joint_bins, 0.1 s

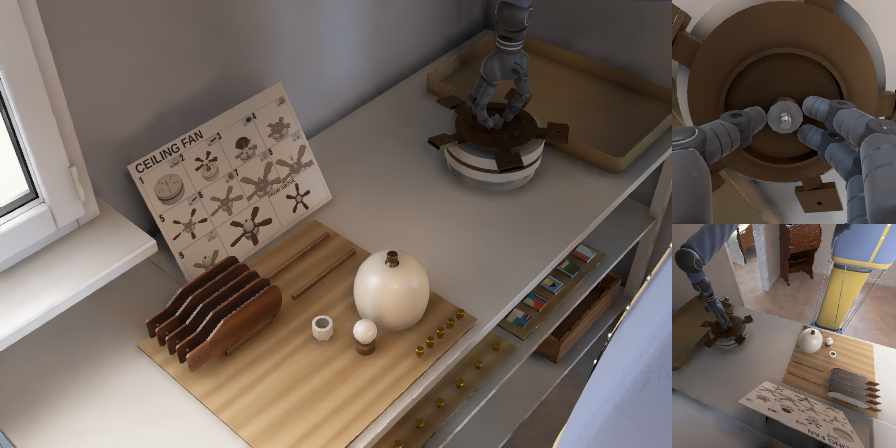R joints 82 60 -96 66 -76 3 36, 803 -696 941, 1 4 -100, 49 87 4, 32, tips 0 -29 176, 15 27 178, -15 25 178. Torso joints 846. Base. Camera -21 677 1996, 53 -53 -66, -72 -69 -3

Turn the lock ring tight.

129 128 126 128 129 129 103 41 128 130 128 128 127 128 128 126 128 128 128 128 128
